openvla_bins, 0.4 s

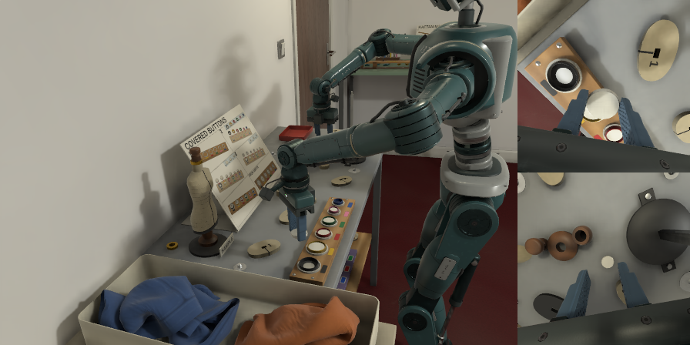R 257 -137 1688, 15 85 50, 85 15 -51, 38. L 97 147 1083, 8 91 40, -33 -36 87, 41. Base. Camera 661, -8 -91 -40

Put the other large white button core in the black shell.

128 148 130 135 167 142 87 140 148 89 127 107 120 72 128 128 128
